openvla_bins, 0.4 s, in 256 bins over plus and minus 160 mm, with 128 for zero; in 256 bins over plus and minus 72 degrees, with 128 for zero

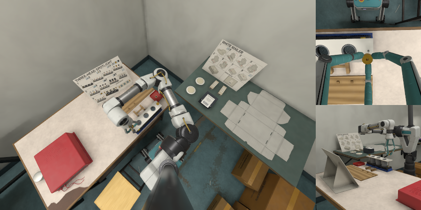R -200 166 806, 0 36 93, -97 24 -10, 19, tips 0 -18 199, 12 7 199, -14 8 199. Base. Camera 987, 0 -36 -93

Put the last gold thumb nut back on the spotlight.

127 133 140 128 128 128 6 128 128 128 128 128 128 128 128 128 128 128 128
